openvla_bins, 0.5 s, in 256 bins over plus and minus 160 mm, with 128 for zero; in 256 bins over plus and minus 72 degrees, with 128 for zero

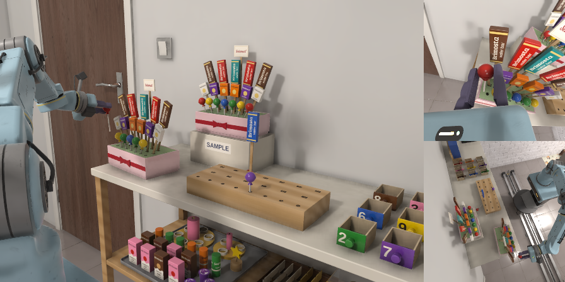R -352 -117 1217, 65 6 76, 69 -46 -56, 26. Base. Camera 391, 1 -97 -25

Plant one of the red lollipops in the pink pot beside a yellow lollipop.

133 158 136 119 125 112 71 128 128 128
